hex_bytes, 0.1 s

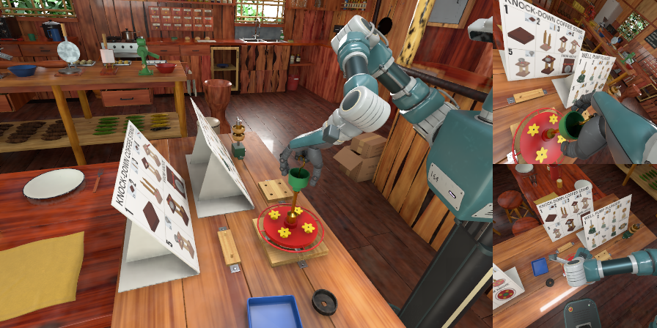R 149 362 544, 0 100 -1, -77 1 63, 60, tips 15 9 125, 24 84 126, 6 84 126, -10 40 66, -21 39 60. Base. Camera 593, 2 52 85, 100 -4 0

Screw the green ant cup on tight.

8008007FC7FE8025565E7800800800800800800800800800800800800800800800800800800
